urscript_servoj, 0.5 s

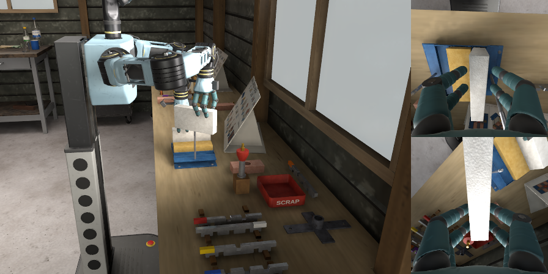R joints 101 58 -93 125 98 -91 15, 384 -182 263, 0 0 -100, 61 79 0, 25, tips 18 -21 130, 19 20 131, -19 20 131, -19 -21 131. L joints 82 30 -103 125 73 -80 9, 314 50 121, 1 0 -100, -3 100 0, 41, tips 19 28 131, 19 -29 131, -19 -29 131, -19 28 131. Torso joints 754. Base. Camera 202 -1455 677, 13 92 -37, 99 -14 0
servoj([1.7601, 1.0043, -1.6291, 2.1861, 1.7101, -1.5922, 0.2672]) # right
rq_move(198) # right
set_thumb([0.018, -0.021, 0.130]) # right
set_index([0.019, 0.020, 0.131]) # right
set_middle([-0.019, 0.020, 0.131]) # right
set_ring([-0.019, -0.021, 0.131]) # right
servoj([1.4309, 0.5286, -1.7980, 2.1870, 1.2804, -1.4044, 0.1544]) # left
rq_move(162) # left
set_thumb([0.019, 0.028, 0.131]) # left
set_index([0.019, -0.029, 0.131]) # left
set_middle([-0.019, -0.029, 0.131]) # left
set_ring([-0.019, 0.028, 0.131]) # left
set_torso([0.754])
set_base([0.000, 0.000, 0.0000])

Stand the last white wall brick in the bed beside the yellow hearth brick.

servoj([1.6961, 0.5340, -1.6097, 1.9407, 1.7011, -1.5445, -0.1573]) # right
rq_move(233) # right
set_thumb([0.018, 0.008, 0.117]) # right
set_index([0.019, -0.024, 0.100]) # right
set_middle([-0.019, -0.024, 0.100]) # right
set_ring([-0.019, 0.023, 0.102]) # right
servoj([1.6468, 0.7676, -1.5695, 2.3161, 1.6386, -1.5745, 0.0054]) # left
rq_move(160) # left
set_thumb([0.019, 0.029, 0.131]) # left
set_index([0.019, -0.030, 0.131]) # left
set_base([0.000, 0.000, -0.0001])
